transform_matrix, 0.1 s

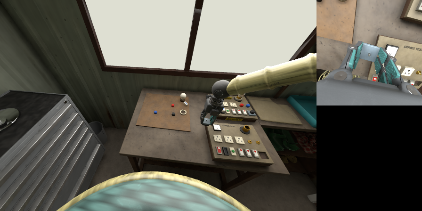R 620 -202 125, 1 1 -100, -2 -100 -1, 44. Base. Camera 130 13 691, 70 12 -71, 17 -99 0
matrix: 1.000 -0.025 0.010 0.620 -0.025 -1.000 0.011 -0.202 0.010 -0.011 -1.000 0.125; gripper: 0.044
base: 0.000 0.000 0.000

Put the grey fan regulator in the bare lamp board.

matrix: 0.954 -0.299 0.004 0.595 -0.299 -0.954 0.000 -0.261 0.004 -0.001 -1.000 0.125; gripper: 0.032
